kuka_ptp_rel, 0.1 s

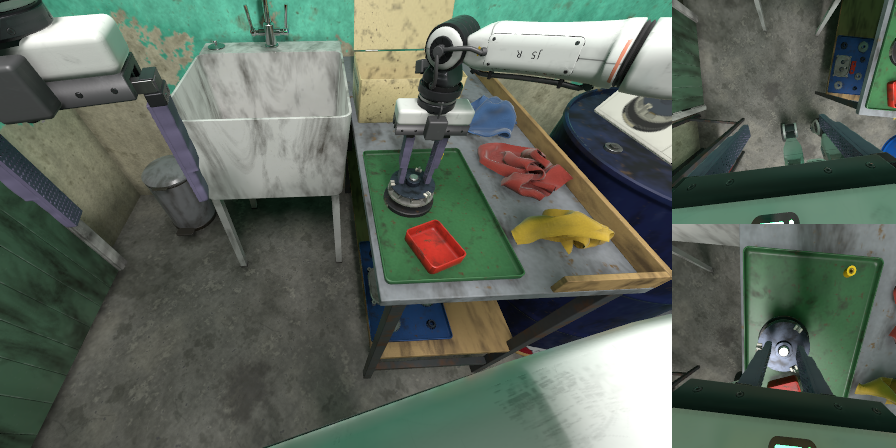R joints 100 46 -108 78 -81 80 -132, 542 -317 76, 0 0 -100, -30 -95 0, 46. L joints 116 35 -92 101 -67 98 -112, 419 135 258, 0 0 -100, 0 -100 0, 128. Torso joints 326. Camera 143 -21 489, 60 -18 -78, -28 -96 0

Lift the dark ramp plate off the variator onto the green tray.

; hold
